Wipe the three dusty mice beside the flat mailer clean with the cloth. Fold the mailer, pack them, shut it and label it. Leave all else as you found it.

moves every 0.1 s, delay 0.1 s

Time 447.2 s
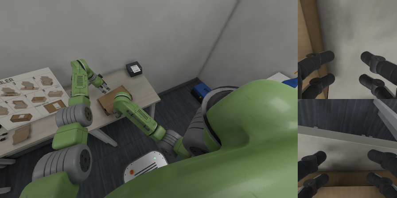C556 R455665336478593529423501436056t518464646i518536646m482536646r482464646e528631274 L416657381515596523437491577036t519526646i518474647m482474646r482526646e430595292

R499497501 L505520496
R498493503 L507513492499499500500
R497488504 L506507493i500496500
R497486504 L504504495
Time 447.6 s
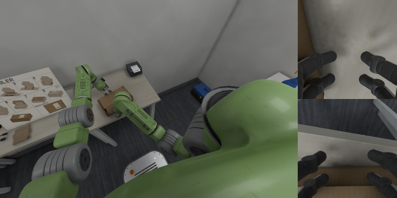C556 R454663336478593528423501436056t518464646i518536646m482536647r482464646e526630275 L417664380515596523437492577032t519526646i518477646m482474646r482526646e430597291

R497484503 Li500495500
R497483503r500500501 L502502497501500500500
R496485505499500499500 Li500494501
R494489507497500498500 Li500493501
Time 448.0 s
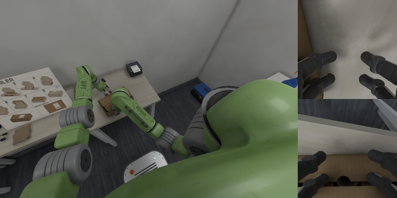C556 R453657338478593528423501436056t518464646i518536646m482536647r482464647e523628278 L418664379515596523437492577033t519526646i518477646m482474646r482526646e430598291

R492493510495500496500
R490497511495500495500m500501500 Li500493501
R490499511495501496500
R492500510496501497500
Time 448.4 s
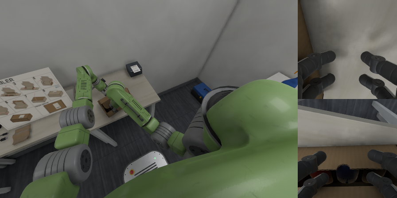C556 R450655342483596522423502436056t518464646i518536646m482536647r482464647e516623284 L418664379515596523437491577035t519526646i518475647m482474646r482526646e431598291

R495499506r500500499 Li500494500
R498499502
R500499500500500500500
hold
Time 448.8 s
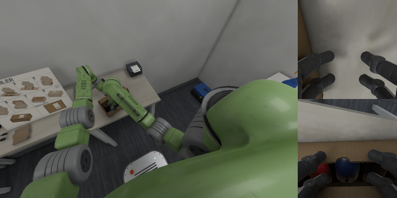C556 R448655344485597520423501436056t518464646i518536646m482537647r482464646e514622286 L418664379515596523437492577036t519526646i518474647m482474646r482526646e431598291

Rm500499499
R500500499 Li500496500
R501503499499499499500
R503506499498498498500
R504509499497498498500m500500501 Li500497500
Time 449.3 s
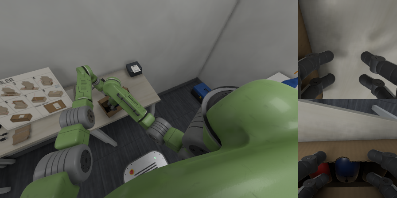C556 R448656344486597519424501435056t518464646i518536646m482536646r482464646e514622286 L418664379515596523437492577037t519526646i518473646m482474646r482526646e431598291

R503511498497499498500
R502511498r500500501
R501510498 Li500498501
R501507498
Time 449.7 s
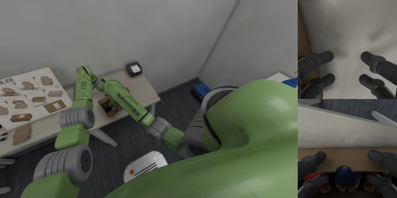C556 R449661343488598515425501434056t518464646i518536646m482536647r482463647e514623286 L418664379515596523437492577037t519526646i518473646m482474646r482526646e431598291

Li500499501
hold
hold
L499489498500498500500i500499500
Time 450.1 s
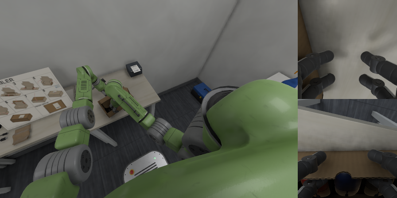C556 R449662343488598516425501434056t518464646i518536646m482536647r482463647e514623286 L418664379515596523437492577036t519526646i518473647m482474646r482526646e431598291

Rr500501499 L498476496499497499500
L499466492i500500499
L503467484i500501499
L510468476
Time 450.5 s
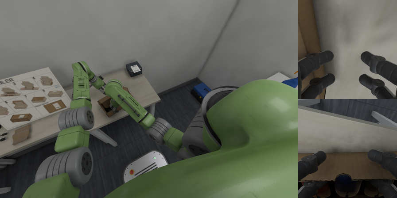C556 R449662343488598515425501434056t518464646i518536646m482536647r482464646e514623286 L418653376515596523435493575036t519526646i518473647m482474646r482526646e431599288

L517471470i500501500
L523476468
L524482469
Re499501501 L520493475e510505481
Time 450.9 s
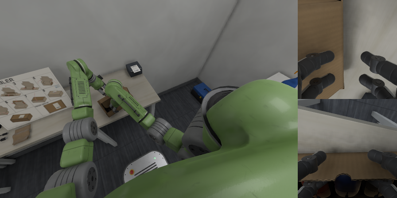C556 R449662343487598515425501434056t518464646i518536646m482536647r482464646e514623286 L425643364515596523434492575036t519526646i518474647m482474646r482526646e436605278

L514503482499500499500
L509509489
L507512492i500496501
Rm500501499r500499500 L506512493499500500500i500493501
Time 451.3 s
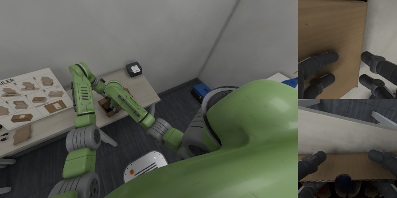C556 R449663343488598515425501434056t518464646i518536646m482536647r482464646e514624286 L429646359515596523434493575029t519526646i518481645m482474646r482526646e438608273

Rr500499500 L506512493i500491502
Rr500499501 L504509495i500489503
Rm500501500 Li500488503
Li500486504
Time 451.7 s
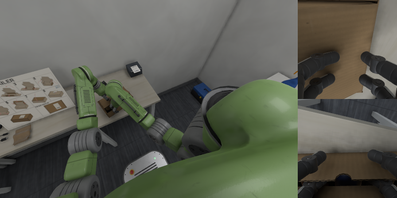C556 R449663343488598515425501434056t518464646i518536646m482536646r482463647e514624286 L430648358515596522434493575029t519526646i518481645m482474646r482526646e439610272

Li500485504
Rt500502501i500497501m500498501r500503500 Li500484504
R500497499503499502500t500508500i500492500m500492500r500509499 L501503498500499500500i500483504
R501496498506499505500t500512500i500488500m500488500r500513499 L500505497i500481504
R502493497506499506500t500508500i500493500m500492500r500508500 L501506497i500481503
R503489496506499506500t500509498i500486497m500486497r500514497 L501506497500499499500i500481503
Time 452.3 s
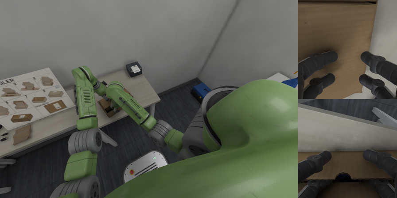C556 R450662343483596521426501433036t518474647i518526647m482528647r482473647e517626283 L430649358515596523434492575032t519526646i518477646m482474646r482526646e439610271

R504485494505500505500t500521492i500470488m500470488r500530488 L502506497i500482503
R506484492504500504500t500529487i500459479m500459480r500541479 L502506497i500482503
R510485488503500503500t500495502i500508503m500506503r500493503 L503507497
R516486488502501502500t500485506m500520508r500481508 L503508496i500482503
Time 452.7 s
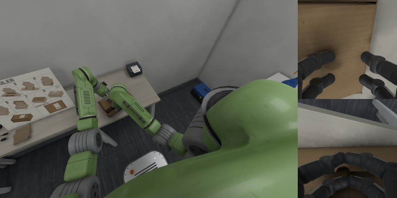C556 R452656340477594526426501433000t518490641i518503639m482507640r482494640e522628279 L430650357515596523433493574037t519526646i518473647m482474646r482526646e439611271

R526485502498508501500i500520508m500518507 L503509496
R535484520494515501500m500508502r500492502 L503508496i500493501
R539484531492518501500m500501500 L503509497i500497500
R540484534492519501500 L503510497i500499500
